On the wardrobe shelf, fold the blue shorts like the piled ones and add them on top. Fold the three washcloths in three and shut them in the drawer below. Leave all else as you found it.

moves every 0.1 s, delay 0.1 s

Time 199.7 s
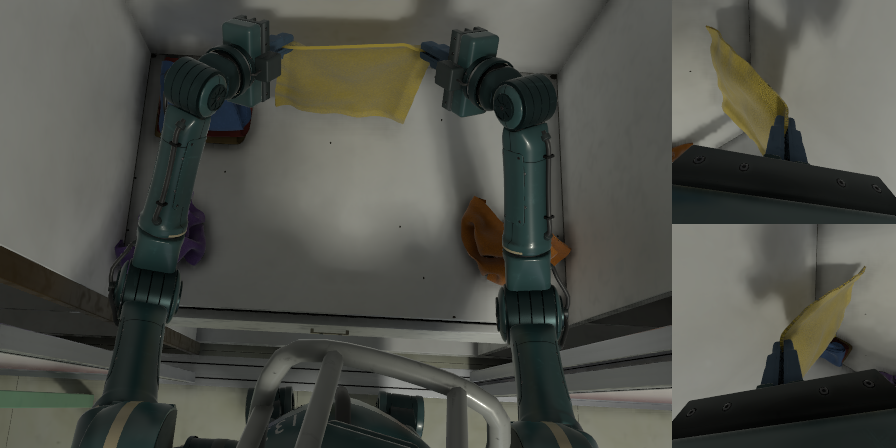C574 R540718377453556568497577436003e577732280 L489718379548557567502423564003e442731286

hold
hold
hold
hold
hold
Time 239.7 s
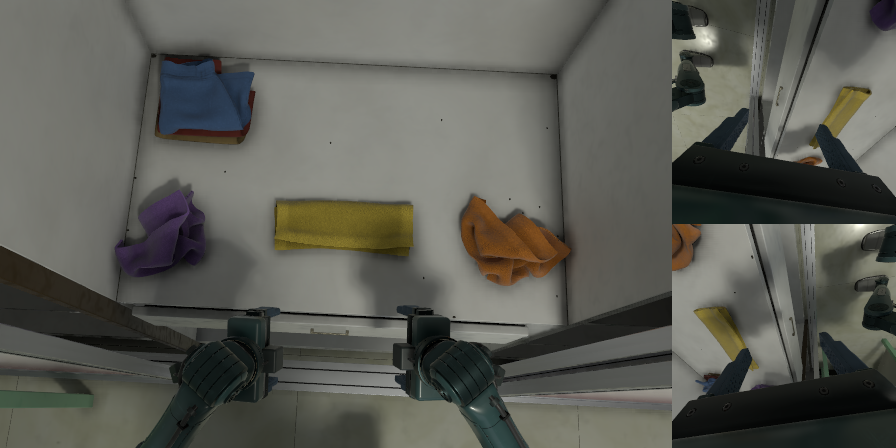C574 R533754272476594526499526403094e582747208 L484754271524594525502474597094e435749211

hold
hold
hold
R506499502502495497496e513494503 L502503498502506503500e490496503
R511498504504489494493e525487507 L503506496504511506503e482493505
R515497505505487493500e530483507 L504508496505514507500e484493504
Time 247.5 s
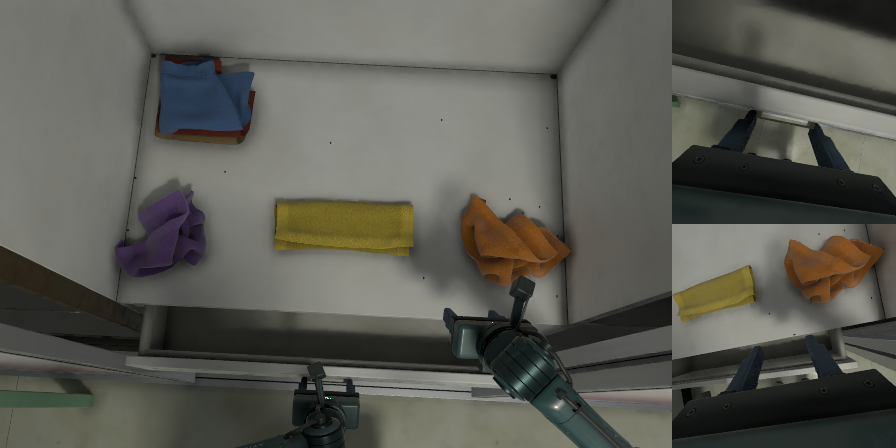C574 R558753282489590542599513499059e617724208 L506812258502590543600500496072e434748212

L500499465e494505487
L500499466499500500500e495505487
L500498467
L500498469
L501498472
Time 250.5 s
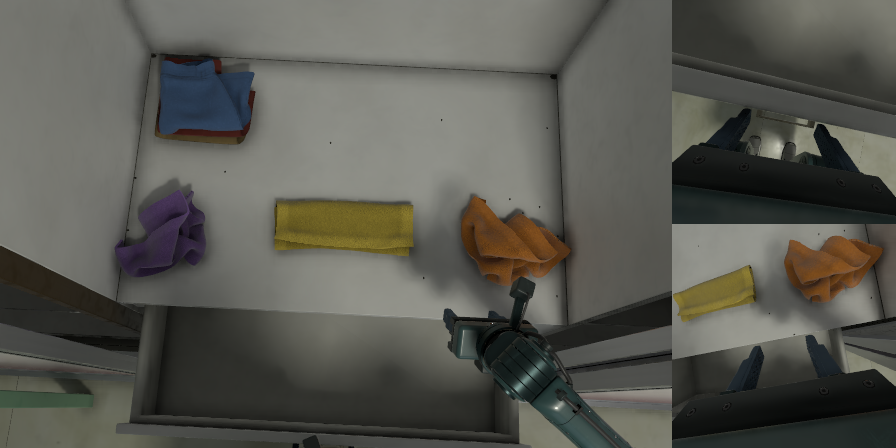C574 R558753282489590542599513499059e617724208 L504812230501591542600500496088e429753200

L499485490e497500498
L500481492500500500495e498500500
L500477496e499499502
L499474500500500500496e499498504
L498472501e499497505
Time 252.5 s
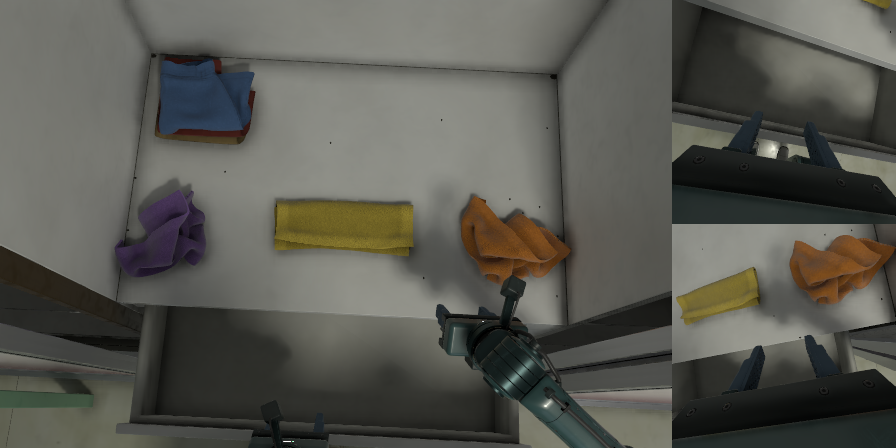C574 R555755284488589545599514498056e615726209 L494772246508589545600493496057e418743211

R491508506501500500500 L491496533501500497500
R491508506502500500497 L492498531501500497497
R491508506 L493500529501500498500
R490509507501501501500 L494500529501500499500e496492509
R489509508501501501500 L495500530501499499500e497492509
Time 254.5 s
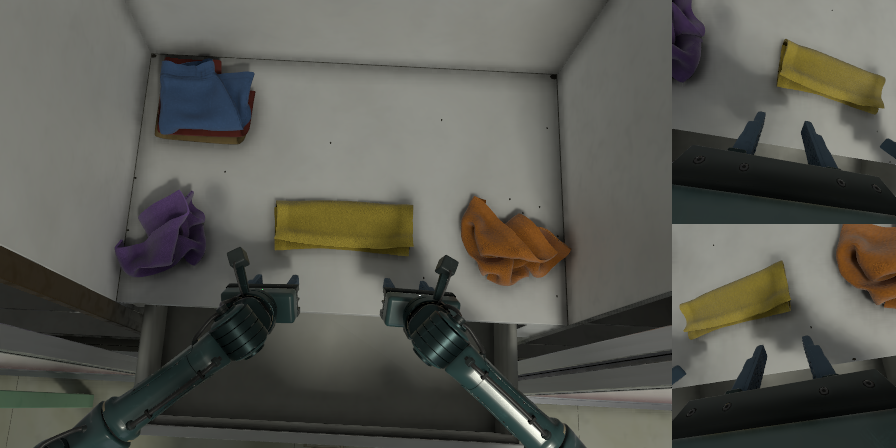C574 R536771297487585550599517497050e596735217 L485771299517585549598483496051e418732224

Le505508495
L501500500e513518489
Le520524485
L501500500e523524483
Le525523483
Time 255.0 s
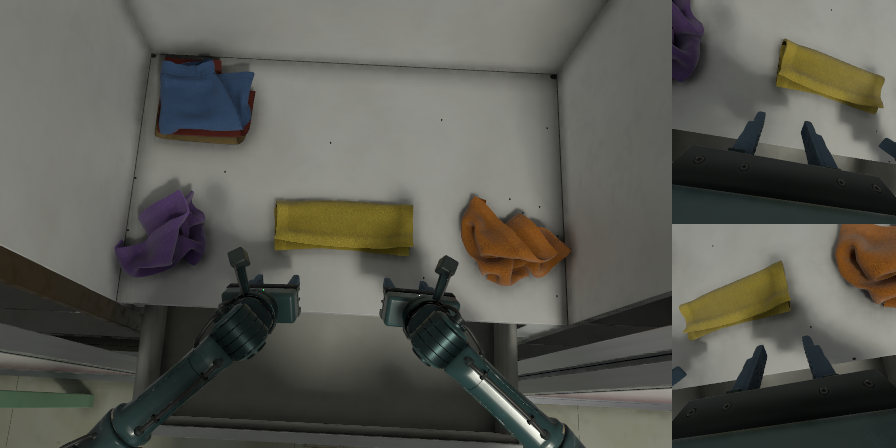C574 R536771297487585550598517496050e596735217 L485771299517585549598482496051e422739221

L501500500500500500500e528521484
Le530519484
L501499500e530516485
Le521510490
L500500500
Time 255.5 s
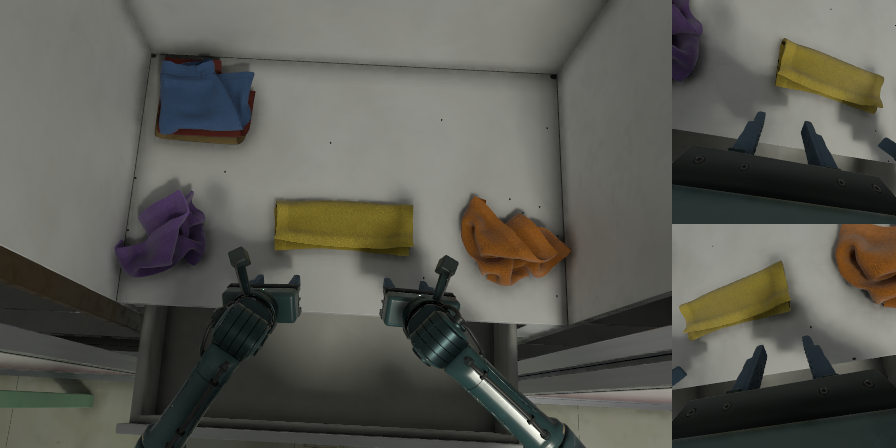C574 R536771297487585550598517496050e596735217 L485771299517585549598482496051e437749212

hold
hold
hold
hold
Re490512492
Re481522486
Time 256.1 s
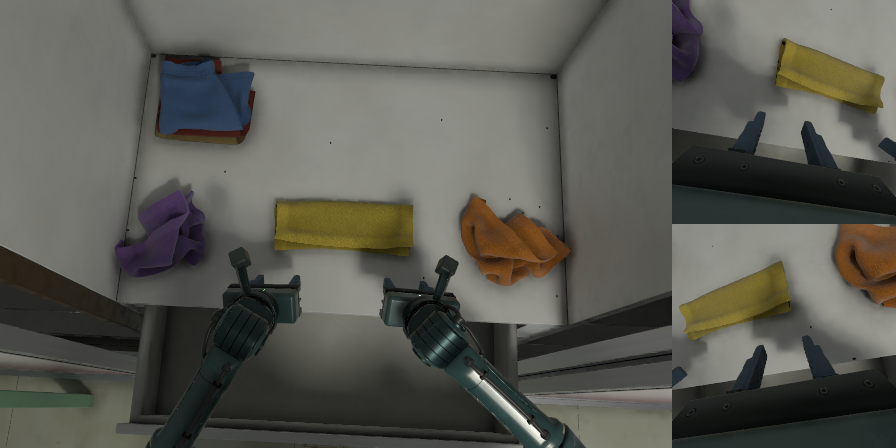C574 R536771297487585550598517496050e596735217 L485771299517585550598483496051e439750211

R499502498e476525484
R499501499500500500500e475522485
Re472520485
R500501500e470518486
R500501499499500500500e470515487
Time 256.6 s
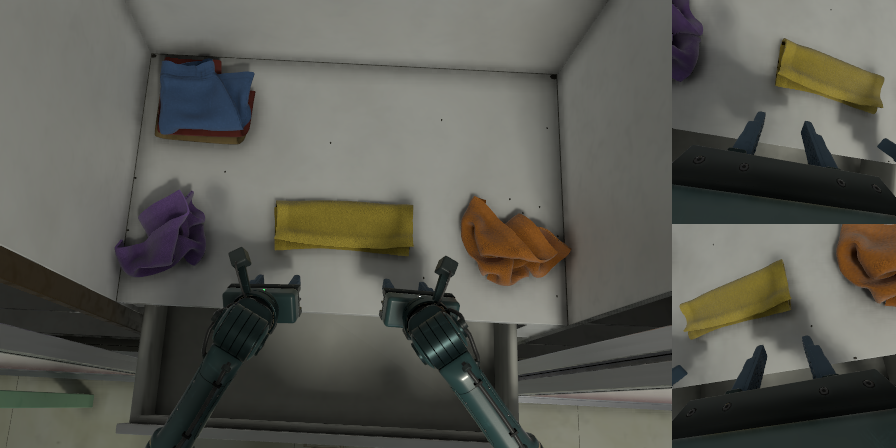C574 R536771297487585551598517496050e584746210 L485771299517585550598483496051e439750211

R500501499e480509492
Re492503497
hold
hold
hold
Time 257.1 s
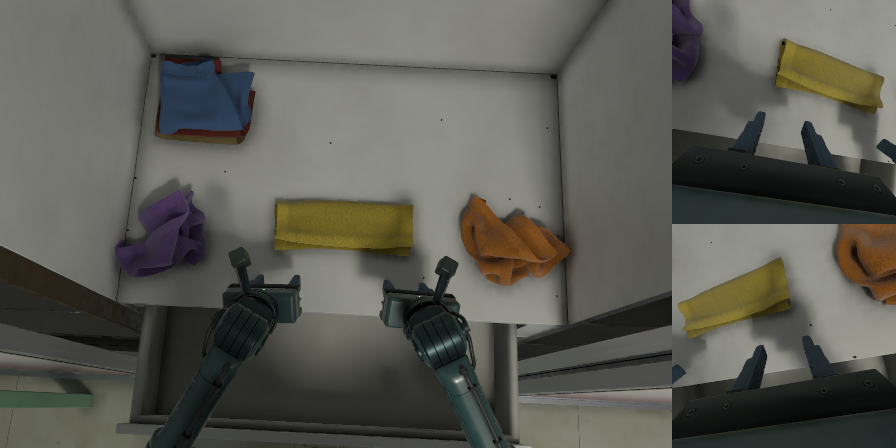C574 R536772297487585550598517496050e576750206 L485771299517585550598483496051e439750211

B506500500
B519500500
B535500500
L500502502 B547499499
B552499499
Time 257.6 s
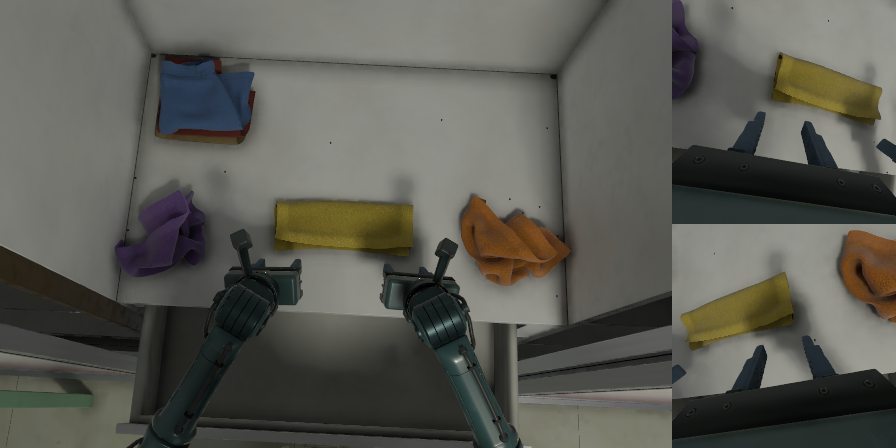C574 R536771307487585550598517496050e576750213 L485771309517585550598483496051e439750218

B549499500
B538500500
B522500500
hold
hold
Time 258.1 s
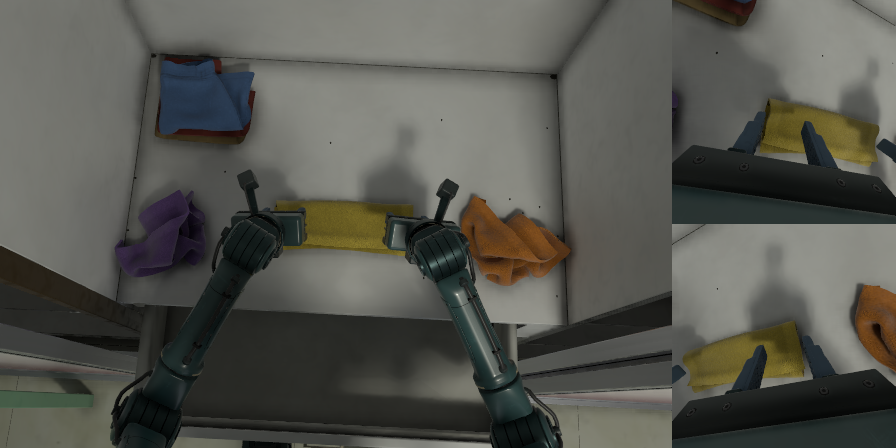C574 R538772327487586550598517496050e577750235 L486772329517585549598483496051e440750240

hold
hold
hold
hold
R500506500 L499506500
R500512501 L499512501
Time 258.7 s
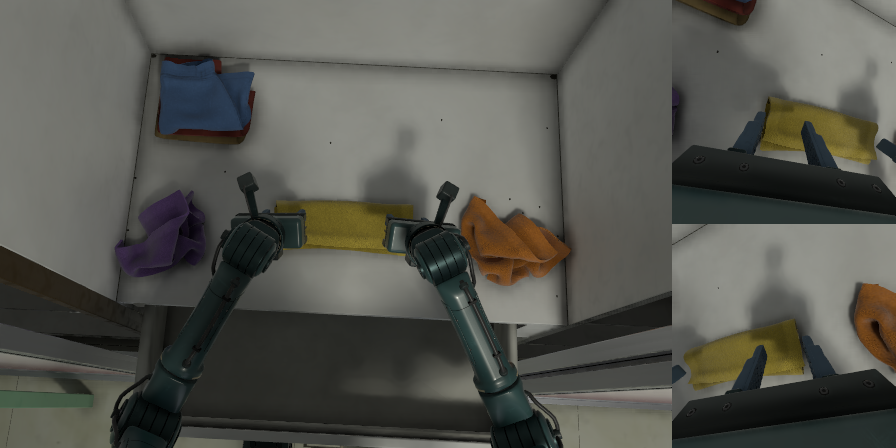C574 R537771326487585550598517496050e577750235 L486771328517585550598483496051e440750240

R500515501 L499515501
R500513501 L499514501
R500514501 L499515501
R500514501500500500503 L498515501500500500503
R500514501 L498515501
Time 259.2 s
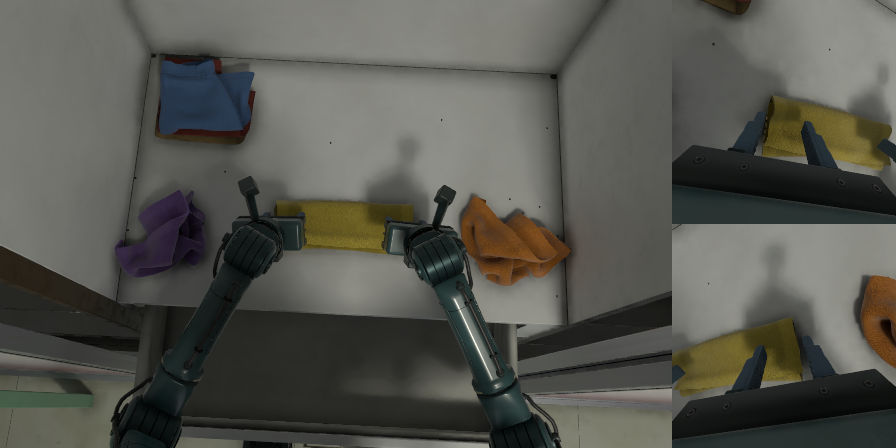C574 R537778327487585550598517496050e577751233 L486778329517585550598483496051e440751238

R499512501501500500494 L499513501500500500496
R498508501500500501500 L501508501500500499500
R498504500500500502490 L503503500500500498491
R498502500500500502500 L503501500500500498500
R498502500500500502494 L502501500500500498495
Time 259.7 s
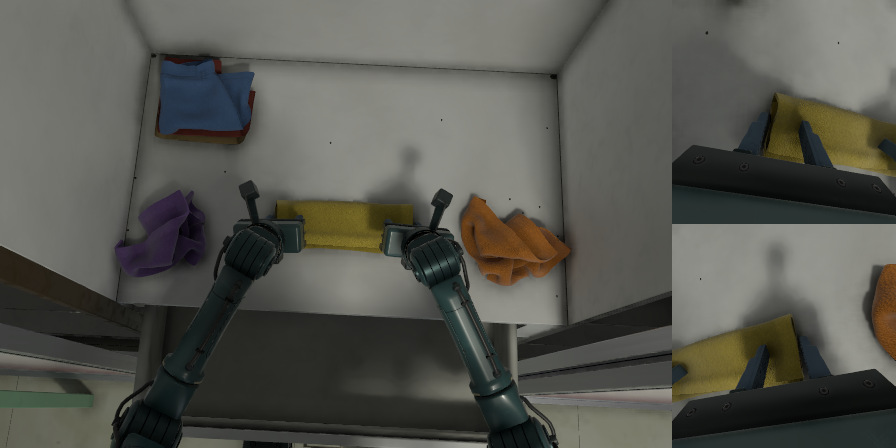C574 R537783327486585551598519496043e576752232 L486783329518585550598481496042e441752237

R496503500500500503500 L503501500499500498500
R497503500500500502494 L503501500499500498494
R496503500499500502500 L504501500500500498500
R497503500499500502494 L502502500500500498495
R496503500500500503500 L503501500500500497500
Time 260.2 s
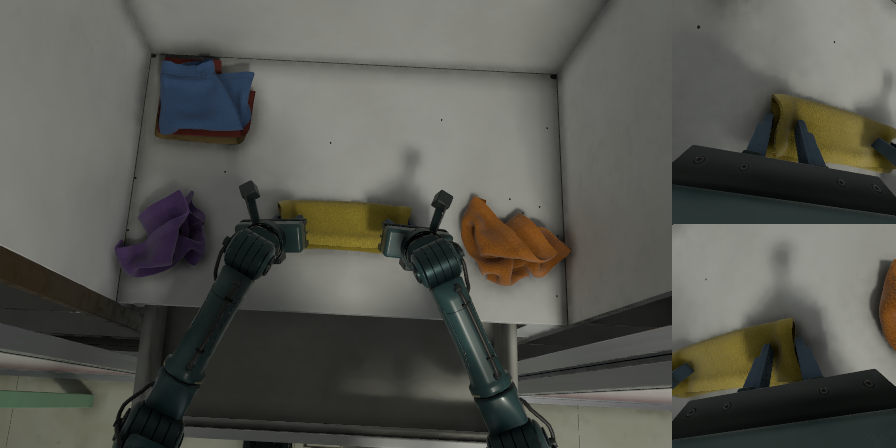C574 R536783327483584551597522496032e576752232 L487784329521584549597477497032e441752237

R497503500500500503495 L503501500500500498494
R496503500 L504501500500500498500
R497503500499500502500 L503502500499500498500
hold
hold
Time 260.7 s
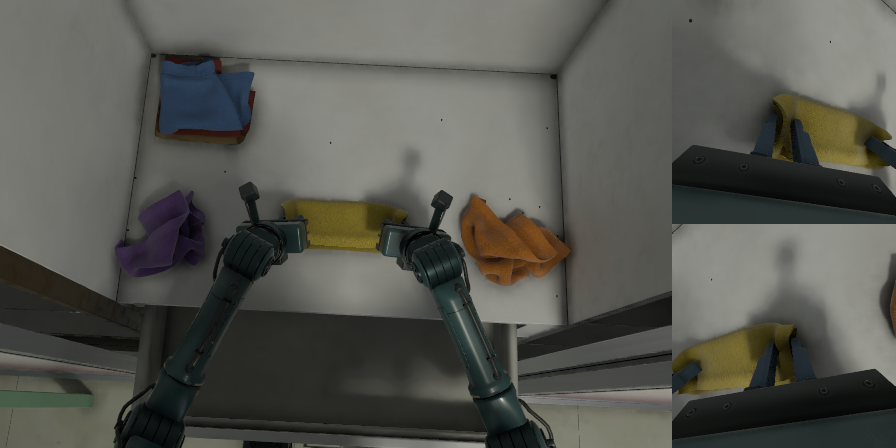C574 R534783328478583551596527496022e576752231 L489784329525583549596473497021e441752236

hold
R500503500500500500490 L501501500500500500490
R500503500499500500490 L501501500500500500490
R500503500499500500490 L500502501500500500491
R501504499499500499493 L499502501500500500493
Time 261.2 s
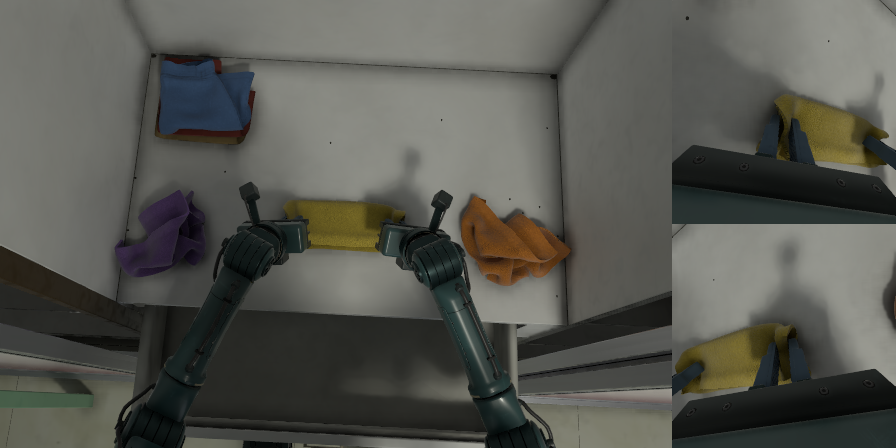C574 R533783328478583551596528496015e575752231 L489783329526583549596472497014e441752236

R501504499499500499493 L499502501500500501493
R501504499499500499493 L499503500499500501494
R501504500499500500493 L499503500499500501494
R502504500499500499494 L498503501499500501494
R502504500499500499494
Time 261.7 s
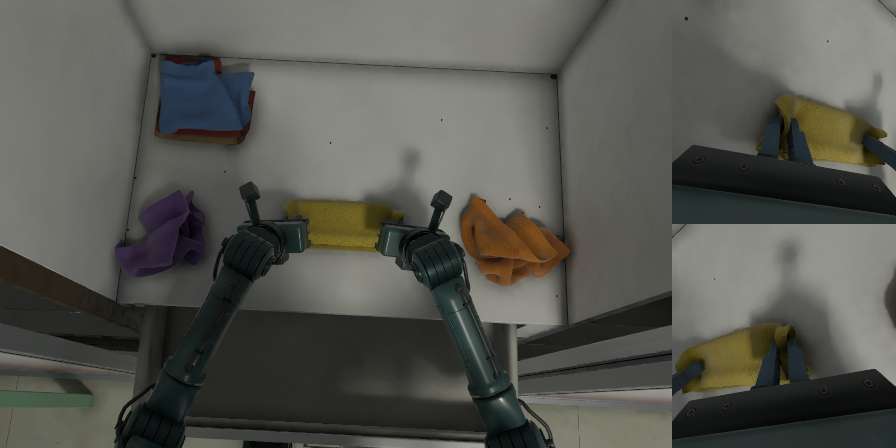C574 R533782328477583551596529497011e575752231 L490783329526583549596472496011e442752236

R502504500499500499494
hold
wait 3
R502500499 L499499500
R502496499 L499495500
R502493499 L498492499
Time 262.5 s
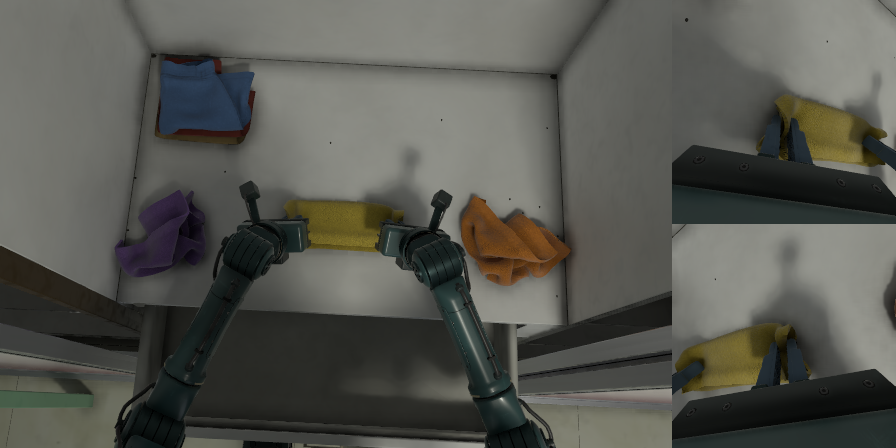C574 R533782327477583551596528497010e575752231 L490782329526583549596472496011e441752236

R502491499500500499495 L498491499
R502491499 L498490499
R502490498 L499489499
R502490497500501499500 L499490497
R502491495 L498490495501499501500
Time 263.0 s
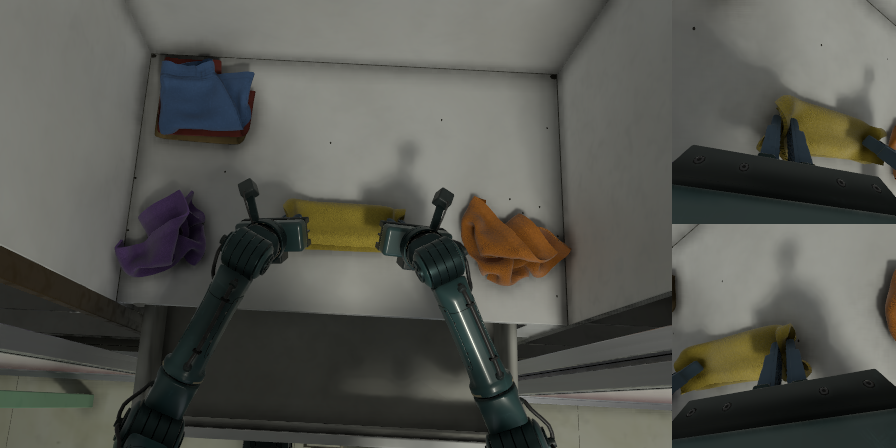C574 R533777326478583551596528497008e576752232 L490778328526584548596473496011e441752237

R501491492 L498491492
R501491489501500498500 L498491489501500501500
R501491486 L498492487501500502500
R501492484501501498500 L498492485
R501492483500501498500 L498492483501499502500
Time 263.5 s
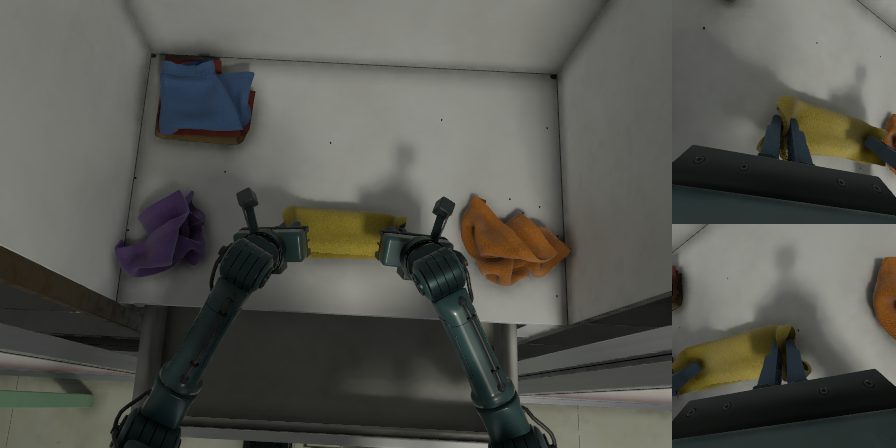C574 R533773321479583552596526497008e577753229 L489773322524583550597474496011e440753234

R501493483 L498492483
R502495489500500498500 L498495488
R502499495
hold
hold
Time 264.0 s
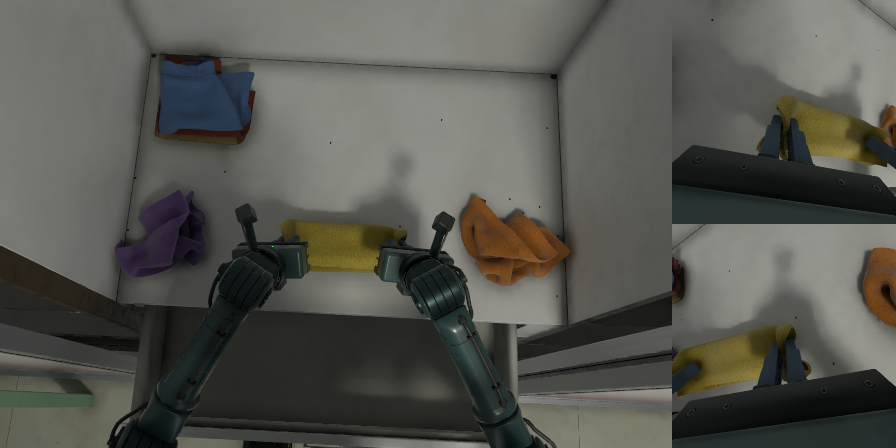C574 R533771315480583552597525497008e578754225 L489771316523583550597475496011e438754230

R501498488 L498497489
R501496477 L496495477
R501495471 L495495471
R501496472 L496496472500500501500
R501498474500501498500 L496497474
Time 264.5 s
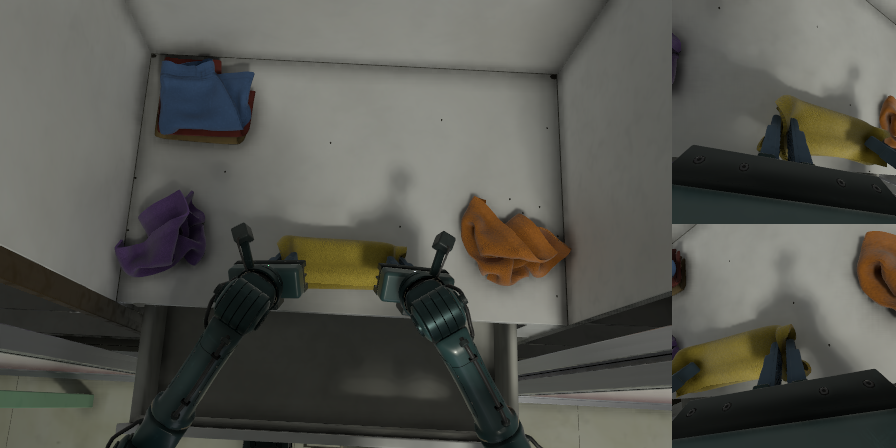C574 R532769306480583552597525497008e579756220 L488769307523583551597475496011e436756225

R501498474 L496497475
R501498475 L495498476
R502499476 L495499476500499502500
R502500477 L496499477
R502500477500500498500 L496500478
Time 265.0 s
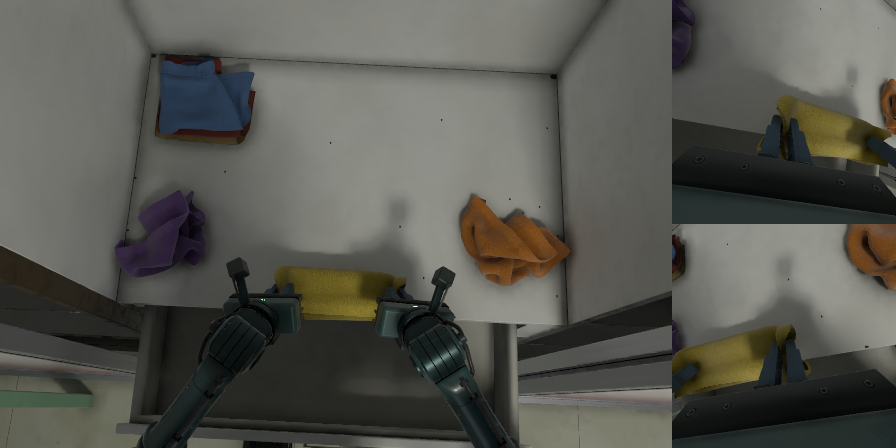C574 R532768293481583552597524497008e581758210 L487769294522583550597476496011e433757215

R502501477 L495501478
R501503477e507500484 L495503478
R501506477500501498500e507499482 L496505477500500502500
R501509477500501497500e506498480 L496508477
R501511479 L496510479
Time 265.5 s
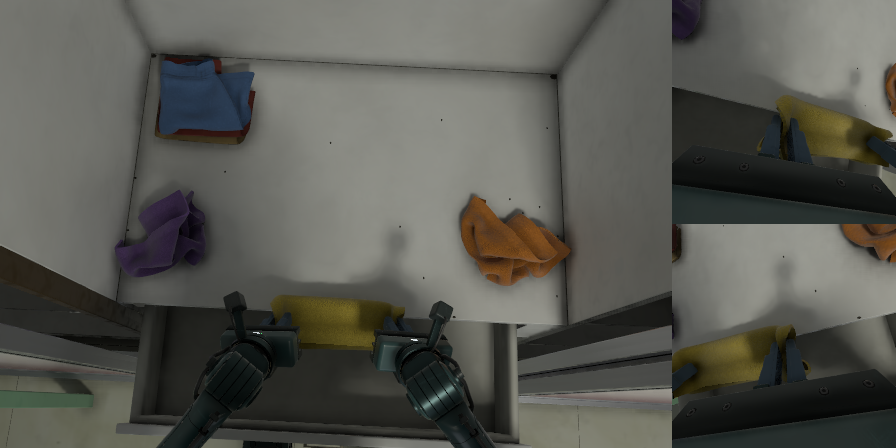C574 R531770281482583553597523497008e584758201 L486770282522584550597477496011e430757205

R501512481 L495512482501499502500
R502513486 L496513487
R502515491500500498500 L496515491
R502519496 L496518497
R502521501501501498500 L496521501501500502500
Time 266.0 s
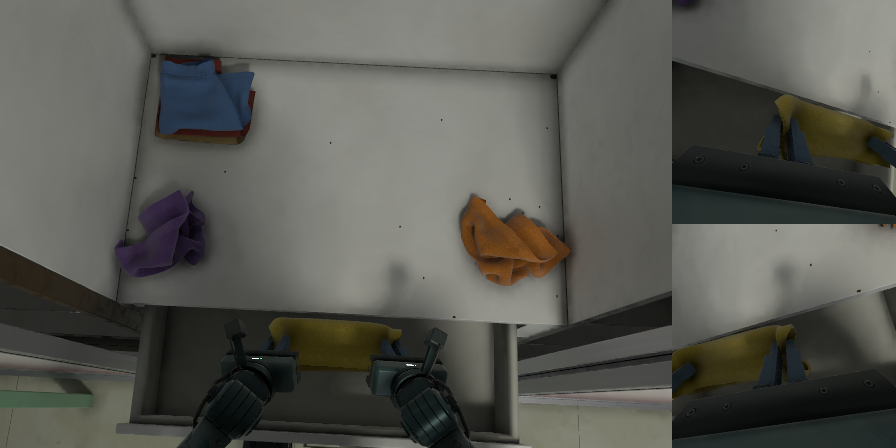C574 R530777273482583552597522497008e587757191 L485777275521584551597478496011e426755195

R502525503 L497524504502499502500
R503527505502501498500 L497527506502499501500e495498497
R503528507 L497528507502499501500
R503527508502500499500 L497526508502499501500
R503525509502501499500 L497524510503499501500
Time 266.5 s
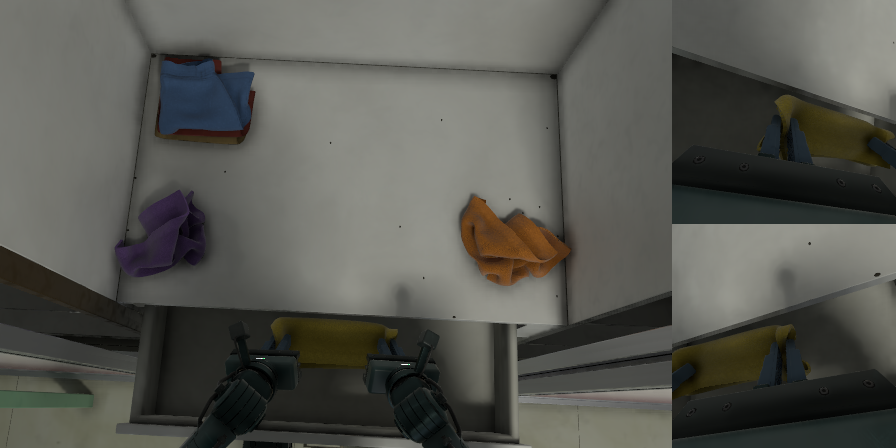C574 R530790276483582554597522497008e587756188 L485790277520582553598478496011e424755193

R504522511503501498500 L497521512503499501500
R503520513503501498500 L497519514503499501500
R503519515503501498500 L498518515504499501500
R503518514503501499500 L498518515504499501500
R503517513503501499500 L498517514504499501500
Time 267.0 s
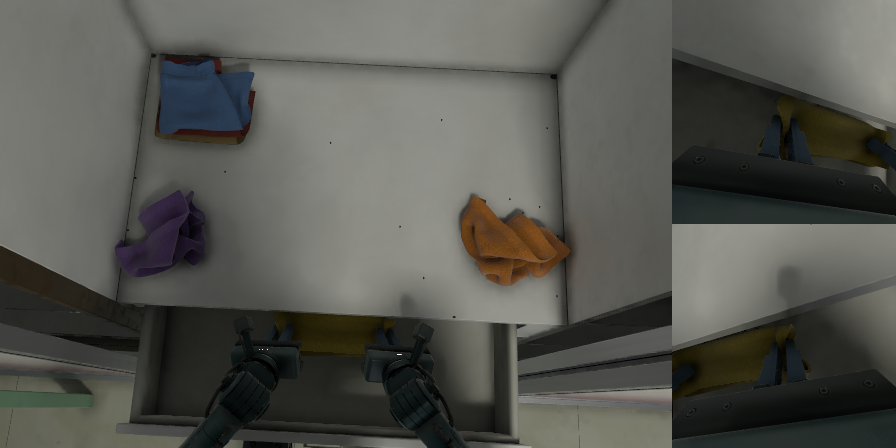C574 R530801282484579559598522497008e585757190 L485801283520579557597478496011e426755194

R504517510504501499500 L497516511504499501500
R503516508504501498500 L497516509504499501500
R503516506504502498500 L497516507504499501500
R503515506504502499500 L497515507504498501500
R503515506504501499500 L498514506504498501500
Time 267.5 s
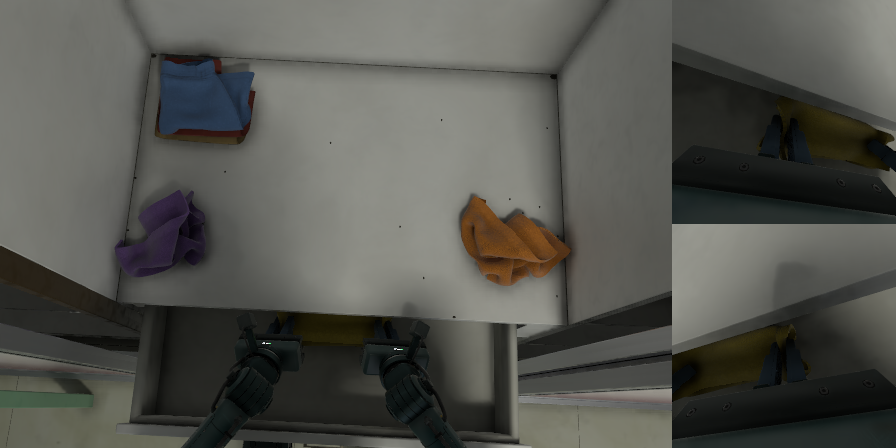C574 R529810287485575564598522497008e582758191 L485810288520575563597478496011e429756195

R503514506504501498500 L498513506504499501500
R503512506503501498500 L497512507504499501500
R503511506502501499500 L497510508
R504511508502501499500 L498510508502499501500
R504511508502501499500 L498510508502499501500
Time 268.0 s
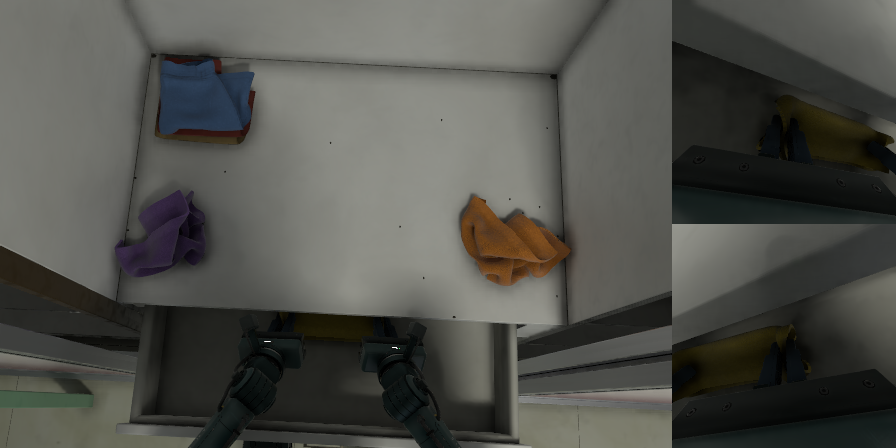C574 R530816290486572568598522497008e579758191 L485816291519572567598478496011e433757195

R503509508 L498509508502499501500
R503508508501501499500 L498508509502499501500
R503508508502501499500 L497507509502499501500
R503507508502501499500 L498506509502499501500
R503505505 L498504506
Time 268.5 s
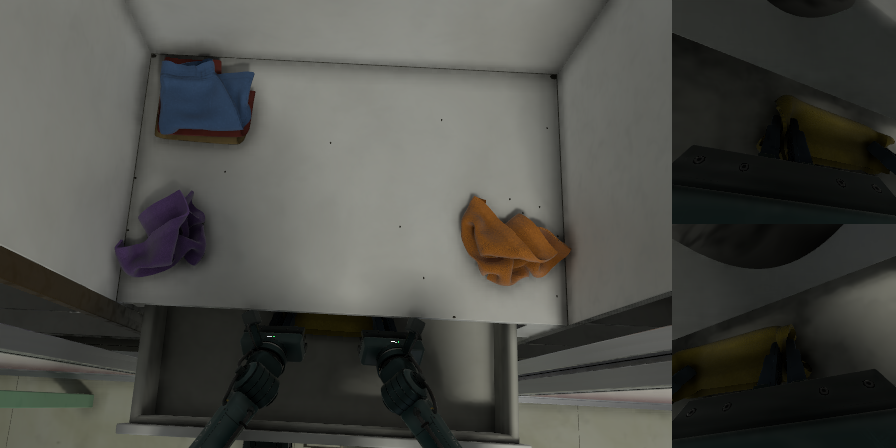C574 R530820294486569571598522497008e576759194 L485821295518570569598479496011e436758197

hold
hold
hold
R506501501500501497510e503500502 L495499501500500502500
R508500500500501496513 L493499501500500504510
R509500500499501495500 L492499501500499504500
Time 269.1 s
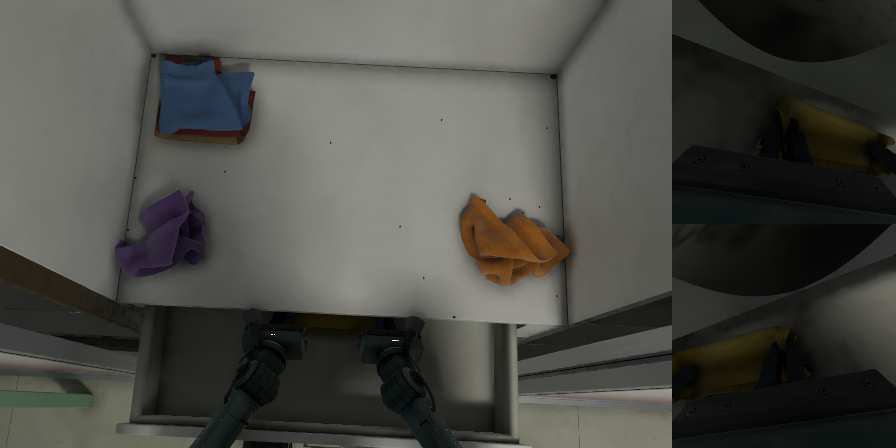C574 R530821294487569571598521497013e576759195 L485821296518569570598479496011e437759198

R505498500499500496510 L495498500500499504513
R505498500499500496500 L495498500500500504500
R505498499500500496511 L495498500500500504512
R505498499500500496500 L495498500500500503500
R505498499499500496512 L496498499500500503513
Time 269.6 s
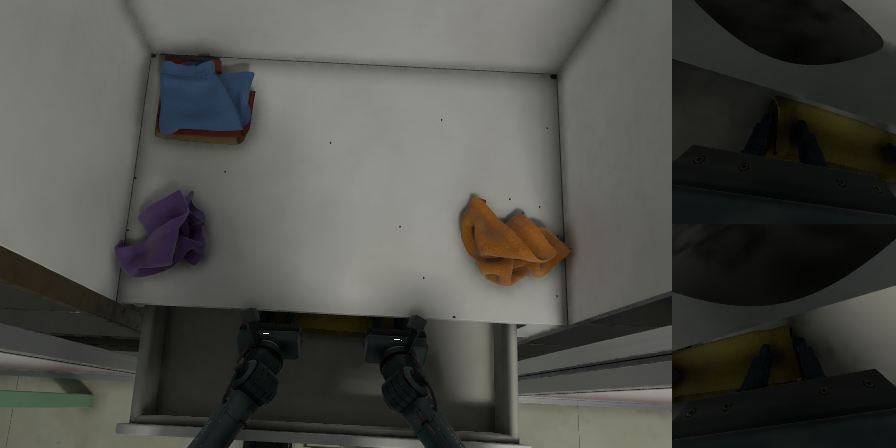C574 R533820294493571571599514496040e577759195 L482821296512571570599487496039e436759197

R505498499499500497500 L495499499500500504500
R505498499500500497513 L495499499500500504512
R505498499500500496500 L495498499500500504500e496499502
R505498499499500496500 L495498499500500503500e495499502
R503499500 L497499500500500502500e498500501
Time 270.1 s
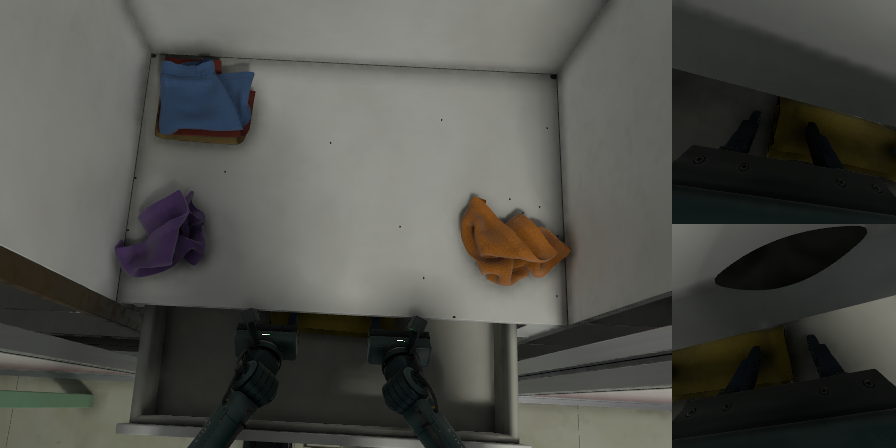C574 R536819294498571570600507496062e578759194 L479820295507572569600493496062e436758197

hold
hold
hold
R500495494499500500500 L500495495499500500500
R500490489498500500500 L500489490498500500500
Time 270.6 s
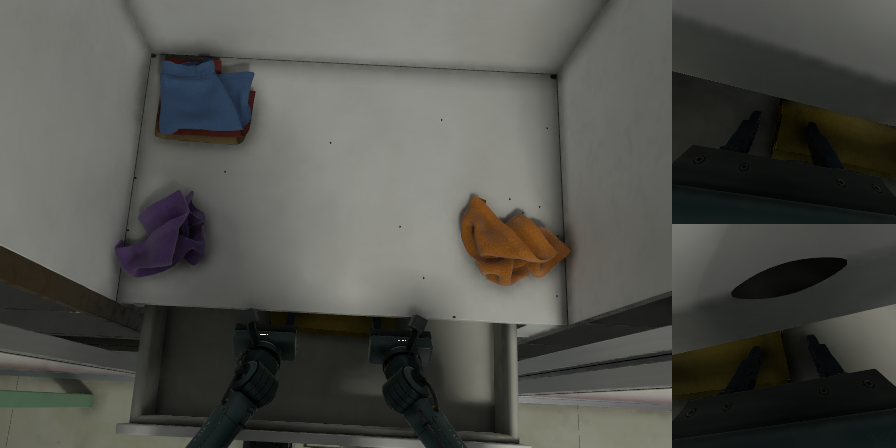C574 R537819293499572569600505496062e578759195 L478819295506572569600495497062e435758197

R499487487498500500500 L499486487497500500500
R499485489498500500500 L499484488497500500500
R499483491497500500500 L499482491497500500500
R500481492495500500500 L500481492496500500500
R500479492495500500500 L500479493495500500500
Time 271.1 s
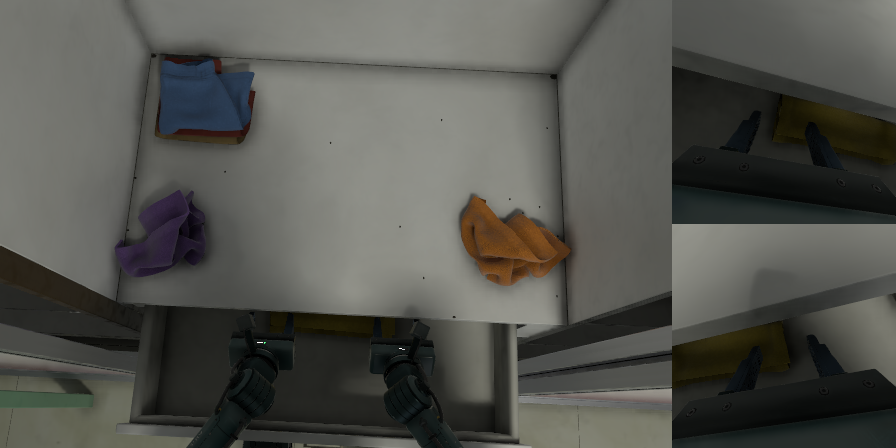C574 R537811287499575566600505496062e580758190 L478811289506575565600495497062e431757193

R500477492496500501500 L500477492495500500500
R500474490496500500500e507498498 L499474490496500500500
R500471488497500500500e507498497 L499472487
R499470487498500500500e505498496 L499471486498500500500
R499470488498500500495 L499470488498500501496
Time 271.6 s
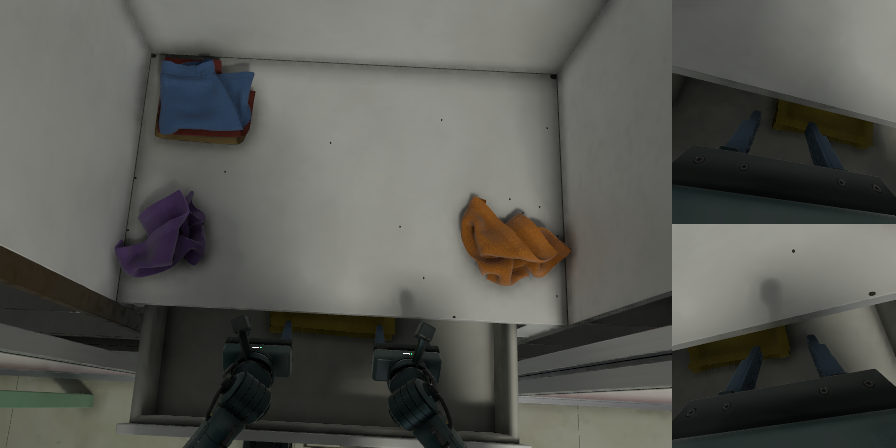C574 R537797282498580560600505496062e584757189 L478798284507580560600494497062e428756192

R499470492498500500500 L499470492498500501500
R500471496498500500496 L500471496498500500492e498500506
R500471498 L500471498
R500473499499500500496 L500473499499500500496
R499476499 L500476499
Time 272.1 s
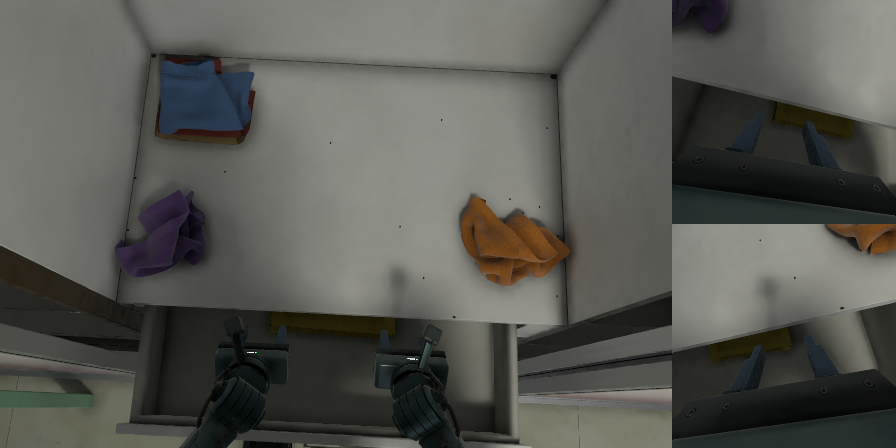C574 R536782278498581558600505497051e584757189 L478782280506581558600495496051e427755192

R500480500 L500479500
R501484501500501499500 L500483501500501499500
R503487501499501498500 L499486502500501498500
R506489502499501497500 L498488504501501498500
R509490504499501497500 L498488506501501498497
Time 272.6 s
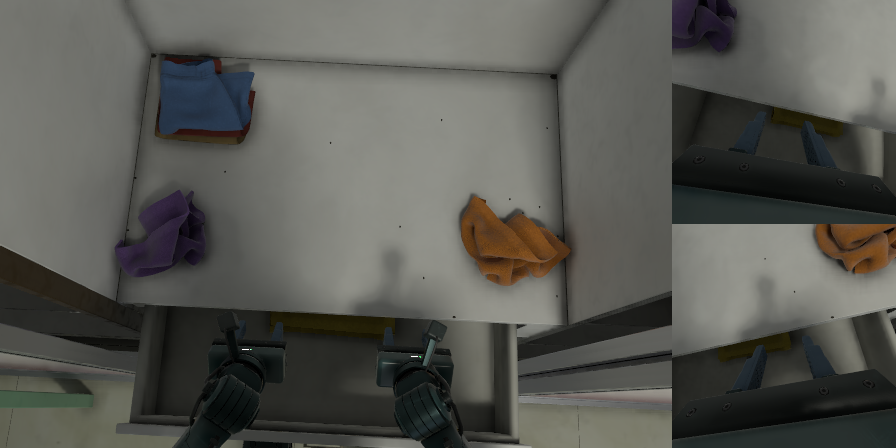C574 R537773278500582557600503496050e581758192 L477772280509581557600493495050e428756195

R513490506500501497500 L497488509501501497497
R516490507500500497500 L497489511
R519492507499500497500 L496490512500501498500
R521493508499501497500 L495491513501501497500
R524493510500501497500 L494492515501501497500
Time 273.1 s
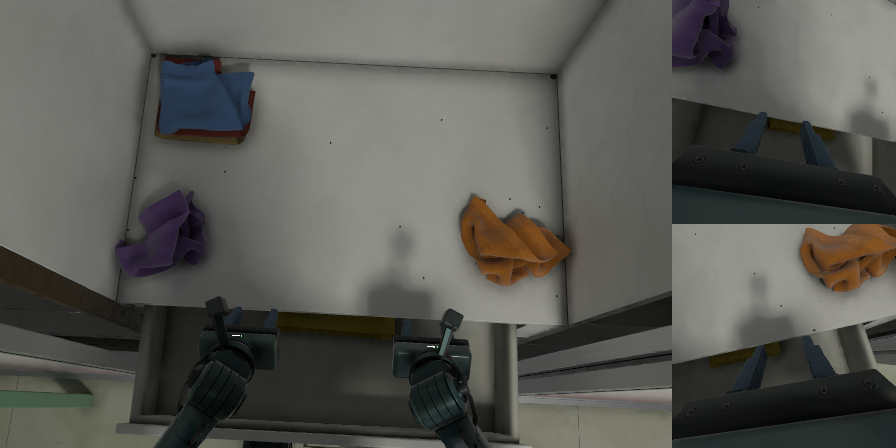C574 R545768281505583556600498495050e583758197 L476766285513580558599489493047e427756200

R526493511500501497500e516496509 L494492517
R529494512 L494492519500501498500
R531495513499501498500 L494494520501501497500
R533496513499501497500 L493495522501501497500
R535497514500501496500 L492497523501501498497
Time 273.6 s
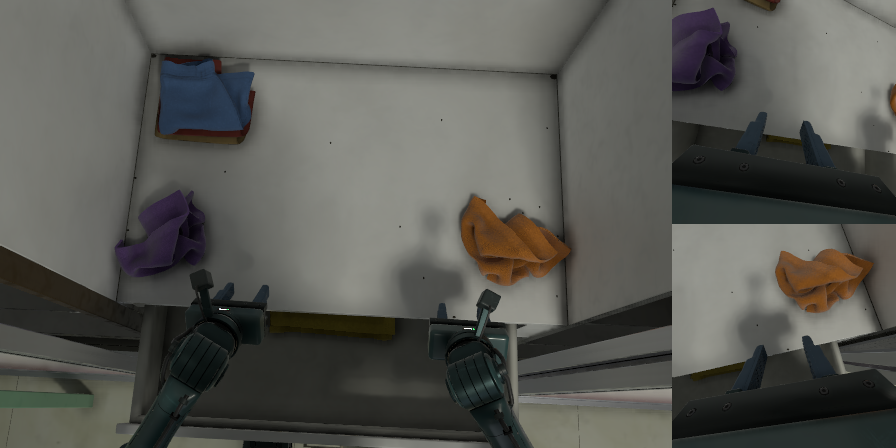C574 R560765287509583556600493494050e591756201 L473762295518579559598484491047e426756207

R537498516500501497500 L492497525501501498500
R536499515500501498500 L492498523501501498500
R523499509500500498500 L495499515
R508500503500500499500 L498500505500500499500
hold
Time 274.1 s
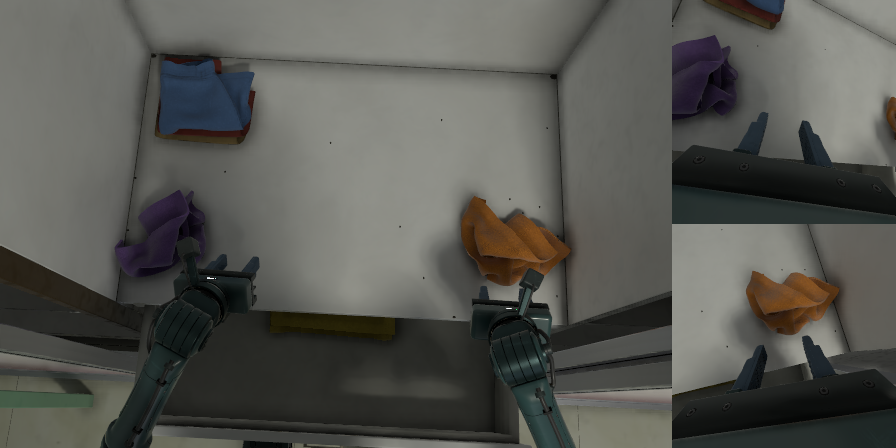C574 R576764294514582555599488493050e599752203 L469761305521577560598481490044e425755215

hold
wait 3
L501501500
hold
hold
hold
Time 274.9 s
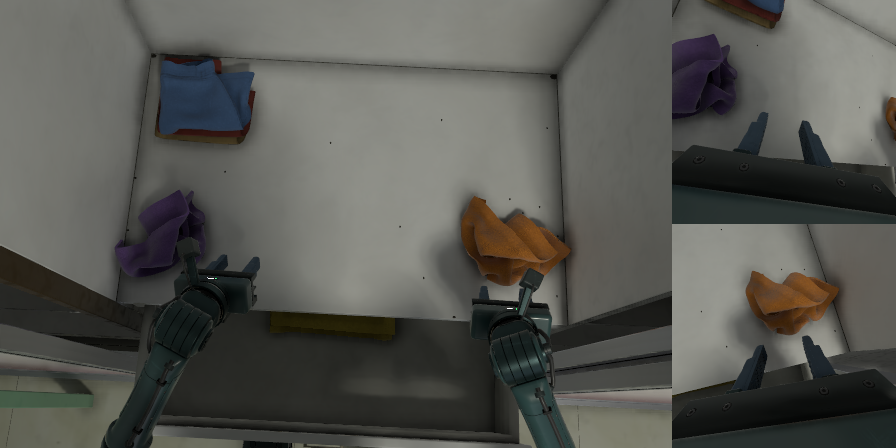C574 R575764294514582555599489492050e599752203 L469761305522577560598481490044e425755215

R498499507499506504500
R496497515497512508500
R495496519497514510500
R496496519497514509500
R496497518497514509500
